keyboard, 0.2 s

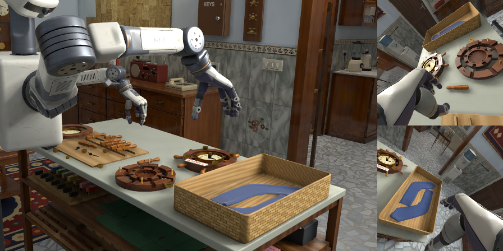R 74 245 1096, 0 100 0, 84 0 55, 96, tips 15 -12 123, 21 106 124, 4 106 125, -13 107 122, -28 104 102. L -209 425 1691, 0 100 -1, -93 0 36, 24, tips 15 -19 124, 15 -73 125, 6 -43 74, -10 -40 66, -21 -39 60. Base. Camera 599, 1 25 97, 100 -3 0

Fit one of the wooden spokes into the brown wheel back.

L> a36 f27 w31 e8 x7 thumb 0 -2 0
